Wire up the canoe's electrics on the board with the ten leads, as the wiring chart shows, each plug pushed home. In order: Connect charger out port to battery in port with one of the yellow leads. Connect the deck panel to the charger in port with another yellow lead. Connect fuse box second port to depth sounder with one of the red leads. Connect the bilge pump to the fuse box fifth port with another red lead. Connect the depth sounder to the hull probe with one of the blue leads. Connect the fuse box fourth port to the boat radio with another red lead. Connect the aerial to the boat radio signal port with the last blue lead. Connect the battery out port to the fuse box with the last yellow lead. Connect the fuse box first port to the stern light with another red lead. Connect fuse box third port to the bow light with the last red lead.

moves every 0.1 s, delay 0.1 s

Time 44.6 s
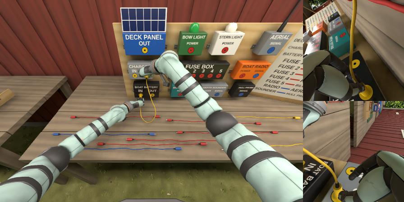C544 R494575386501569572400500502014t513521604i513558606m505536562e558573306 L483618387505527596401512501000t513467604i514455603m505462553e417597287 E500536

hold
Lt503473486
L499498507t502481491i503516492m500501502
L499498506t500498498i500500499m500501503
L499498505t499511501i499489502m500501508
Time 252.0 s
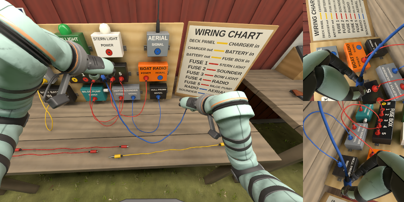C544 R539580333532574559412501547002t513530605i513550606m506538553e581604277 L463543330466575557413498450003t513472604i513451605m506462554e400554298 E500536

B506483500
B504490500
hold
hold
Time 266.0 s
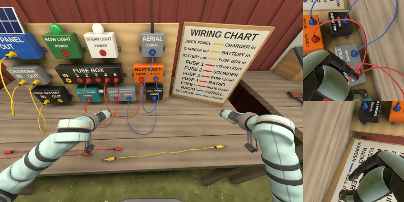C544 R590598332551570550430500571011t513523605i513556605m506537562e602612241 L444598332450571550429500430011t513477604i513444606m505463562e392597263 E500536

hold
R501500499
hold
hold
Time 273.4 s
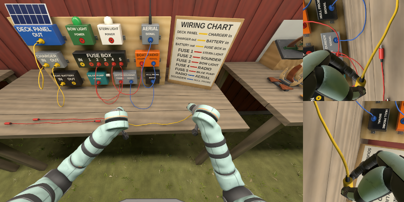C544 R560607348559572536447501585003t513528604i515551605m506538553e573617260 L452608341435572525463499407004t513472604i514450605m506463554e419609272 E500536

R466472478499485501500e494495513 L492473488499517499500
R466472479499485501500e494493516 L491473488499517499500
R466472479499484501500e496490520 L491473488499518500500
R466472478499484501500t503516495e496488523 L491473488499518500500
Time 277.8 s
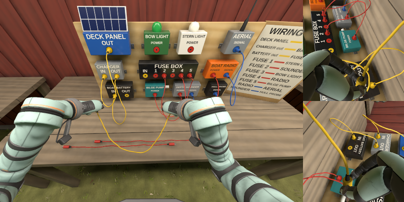C544 R523579328530574560410501544003t515528604i515551605m506538553e568606280 L443582331463574557415499447004t514472604i514450605m506462553e393594267 E500536

B505516500
B503508500
hold
hold
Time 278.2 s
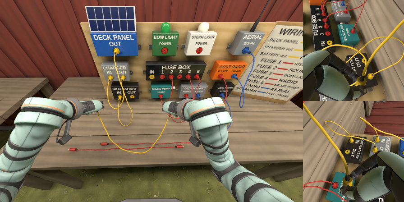C544 R523579328530574560410501544003t515528604i515551605m506538553e568606280 L443582331464574557415499447004t514472604i514450605m506462553e393594267 E500536

hold
Rt500516494
hold
hold
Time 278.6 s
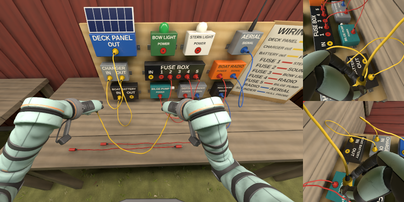C544 R522579328530574560410501544003t515528604i515551605m506538553e566606280 L442581331463574557415498447004t514472604i514450605m506462553e391595267 E500536

hold
hold
R499498502500499500500 L504502502500502500500
R496498507500497500500 L507507506500504500500
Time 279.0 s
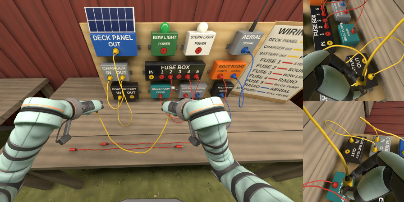C544 R522579328530574560410501544003t515528604i515551605m506538553e567606280 L442581331463574557415498447004t514472604i514450605m506462553e392595267 E500536

R492498514500494501500 L512514513500506500500
R489499521500491501500 L517520518500509500500
R486499526500489500500 L521526522500512500500
R484498529500488501500 L523530526500514499500e521516501
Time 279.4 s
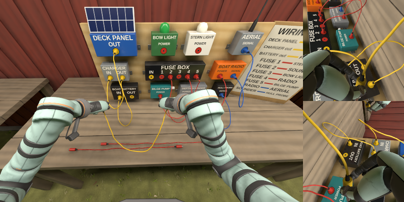C544 R519579334525574562407501536003t515528604i515551605m506538553e568604283 L448588337469574559411498455004t514472604i514450605m506462553e396599267 E500536

R483498531500487501500 L524531527500515499500e521514503
R482498531500487501500 L525531527500515499500e520509507
R482498531500487501500 L525531527500515499500e519505510
R483498531500487501500 L524531528500514499500
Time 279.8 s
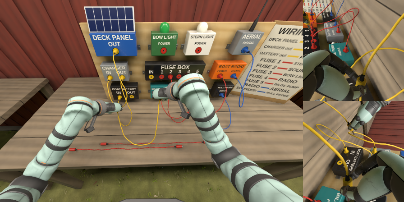C544 R511579348513575565402501518003t515529604i515551605m506538553e567598288 L458602349483575564403499476004t514472604i514450605m506462553e405605268 E500536

R485498530500489501500 L521526528500512499500
R488498530501491501500 L517521528500510500500
R492498527501494501500 L511514525500507500500
R495498522500496501500 L507507521500504499500
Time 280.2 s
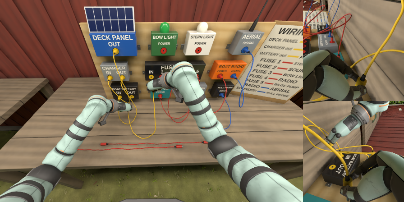C544 R504580362501576565400500501003t515529604i515551605m506538553e563591294 L468615362495576565400499494004t514472604i514450605m506462553e412604275 E500536

R497498515 L503502516501502500500
R499498509 L501499510501501500500t500485495
R500498505501500500500 L501498505
R501498502 L500497502
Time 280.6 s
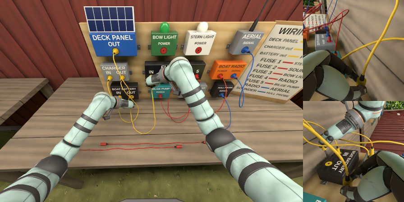C544 R502580370498576565400500498003t515529604i515551605m506538553e561587297 L469617369499575566400500498004t515472604i514450605m506462553e415602280 E500536

R501498500
L500498500
hold
hold
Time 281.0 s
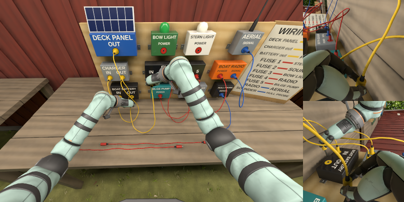C544 R502580371498576566400500498003t515529604i515551605m506538553e561586297 L469617371499575566400500498004t514473604i514450605m506462553e416601281 E500536

hold
hold
hold
hold
R500498503502500500500 L500498502497500500500
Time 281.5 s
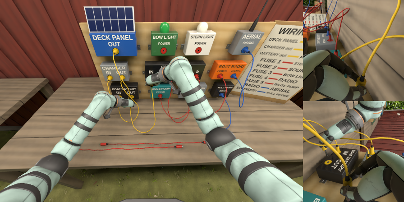C544 R502580371498575566400500498003t515529604i515551605m506538553e561586297 L469617371499575566400500498004t514473604i514450605m506462553e416601281 E500536

R500498508505500500500 L500497507495501500500
R500499511506499500500 L500497511493501500500
R500499513507499500500 L500497512493501500500
R500498511 L500497510495501500500
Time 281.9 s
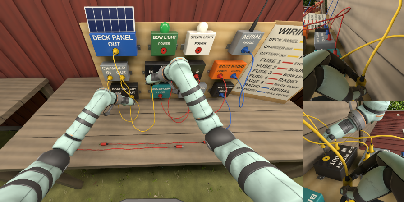C544 R502580375498572570400500497003t515529604i515551605m506538553e560586297 L469617374499580560400500499004t514473604i514450605m506462553e417597285 E500536

R501498507502500501500 L500497508
R501498505 L500498506
R501498504 L500498504
R500498503 L500498503
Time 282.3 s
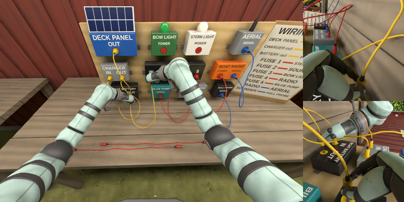C544 R502579379497569573400500497003t515529604i515551605m506538553e560585298 L469617378500582557400500500004t514473604i514450605m506462553e420594289 E500536

R501499502 L500498502
hold
hold
hold
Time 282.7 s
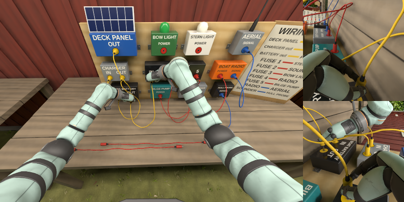C544 R502580381497569573400499497003t514529604i515551605m506538553e559584298 L469617379500582557400500500004t513473604i514450605m506462553e420593290 E500536

hold
hold
R500498499
hold
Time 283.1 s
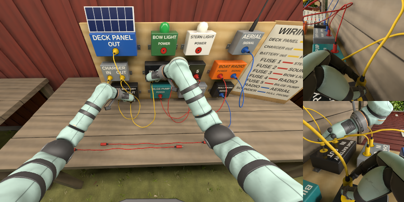C544 R502580381497569573400500497003t514529604i515551605m506538553e559584298 L469617379500582557400500500004t513473604i514450605m506462553e420593290 E500536

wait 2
R501498501 L501498501
R501498503t502524489i502477489 L501498504t502476490i503523489
R500498506500500499500t504531484i505470484 L500498507500500501500t503468484i505530483
R500499509500500497500t503532483i504469483e501487507 L500498509500500502500i505531482
